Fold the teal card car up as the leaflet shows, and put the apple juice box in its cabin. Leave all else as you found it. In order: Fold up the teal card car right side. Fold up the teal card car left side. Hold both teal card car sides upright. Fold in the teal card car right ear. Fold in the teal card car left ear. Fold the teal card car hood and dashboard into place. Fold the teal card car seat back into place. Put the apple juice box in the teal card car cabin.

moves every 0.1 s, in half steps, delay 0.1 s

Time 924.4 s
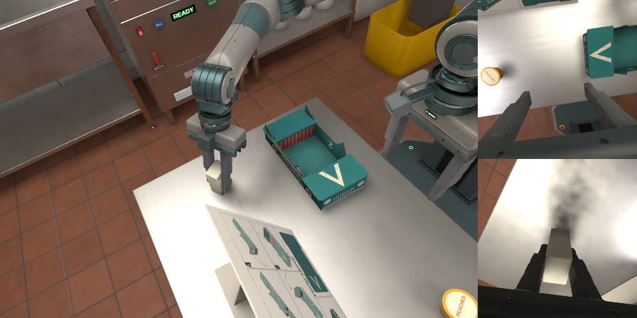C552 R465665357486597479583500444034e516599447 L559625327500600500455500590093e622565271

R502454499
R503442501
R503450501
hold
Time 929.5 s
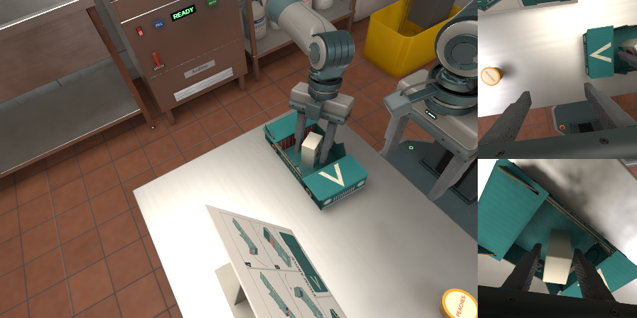C552 R523664371486597479583500445056e514601468 L559625327500600500455500590093e621565271

R503436501
R503410501
R501390502
R499380504
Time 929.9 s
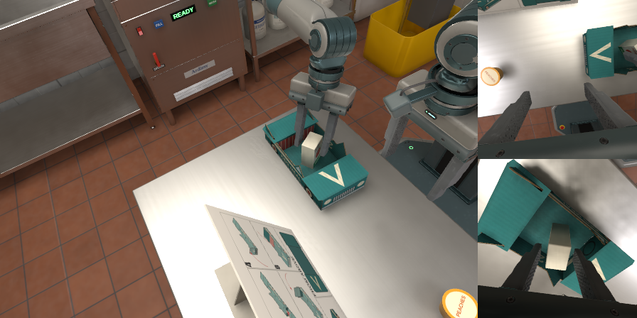C552 R523653372486597479583500444056e513594468 L558625327500600500455500590093e621565271

R494382515
R487388530
R481402544
R478420549
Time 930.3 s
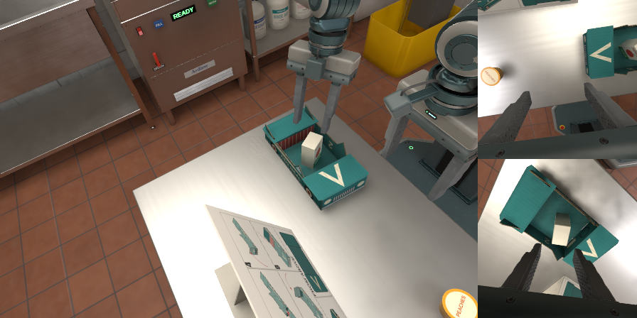C552 R522633374486597479583500445056e513583471 L559625327500600500455500590093e621565271

R484444541e504468537
R491468524
hold
hold
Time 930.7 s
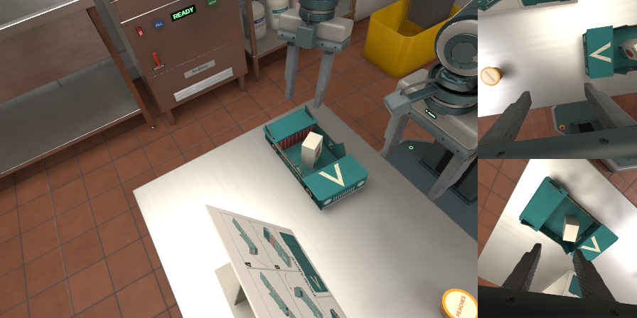C552 R519624380486597478583500445056e514578476 L559624327500600500455500590093e621565271

hold
hold
hold
hold
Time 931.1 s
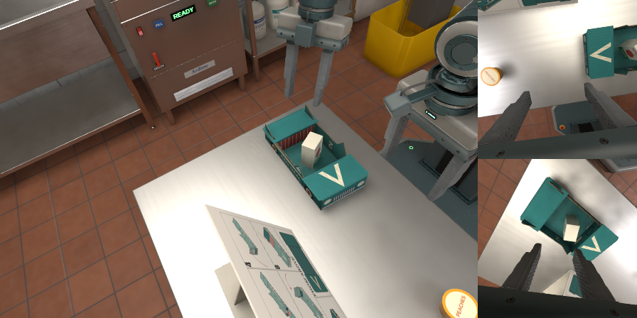C552 R519624380486597479583500445056e514578476 L558625327500600500455500590093e621565271

hold
hold
hold
hold
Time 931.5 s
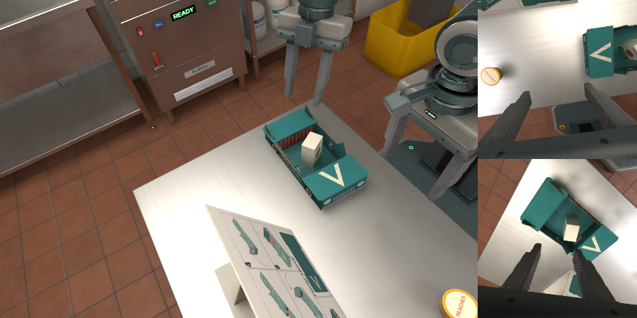C552 R519624380486597479583500445056e514578476 L558625327500600500455500590093e621565271

hold
hold
hold
hold
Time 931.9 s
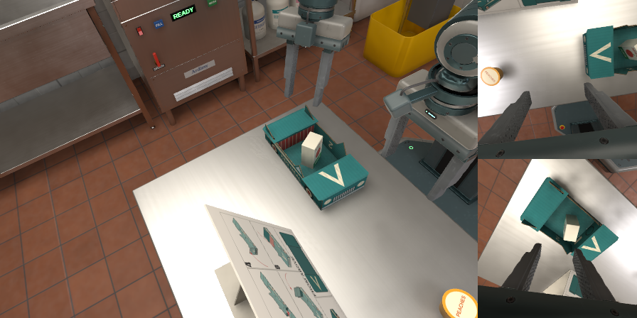C552 R519624380486597479583500445056e514578476 L558625327500600500455500590093e621565271

done
